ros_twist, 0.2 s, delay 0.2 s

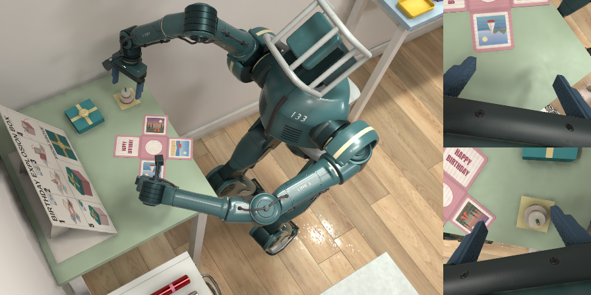R 389 -438 917, 22 7 -97, 27 -96 -1, 90. L 497 -79 894, -37 -34 -86, -57 82 -7, 110. Base. Camera 862 478 2285, -37 -35 -86, -78 62 9

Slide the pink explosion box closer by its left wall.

right_twist: {linear: {x: -0.071, y: -0.093, z: -0.029}, angular: {x: 0.04, y: -0.20, z: 0.23}}
right_gripper: {position: 0.090}
left_twist: {linear: {x: -0.036, y: -0.135, z: -0.085}, angular: {x: -0.21, y: 0.42, z: 0.49}}
left_gripper: {position: 0.110}
cmd_vel: {linear: {x: 0.000, y: 0.000}, angular: {z: 0.00}}
